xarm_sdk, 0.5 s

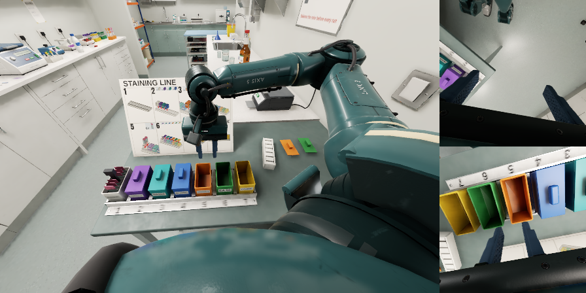R 369 -187 137, 0 0 -100, 51 86 0, 32. L 300 249 277, 0 0 -100, 0 100 0, 110. Base. Head -34 45. Camera 97 -46 467, 59 -40 -70, -57 -82 0
right.set_servo_cartesian([368.8, -187.4, 137.2, -179.9, -0.1, 149.5])
right.set_gripper_position(248)
left.set_servo_cartesian([299.5, 249.3, 276.7, -179.9, 0.0, -179.9])
left.set_gripper_position(850)
base.move(0.0, 0.0, 0.0)
head.move(-34.4, 44.6)

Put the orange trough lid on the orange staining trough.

right.set_servo_cartesian([348.9, -306.3, 119.6, -179.9, -0.1, 150.0])
left.set_servo_cartesian([299.5, 249.5, 276.9, -180.0, 0.0, -179.9])
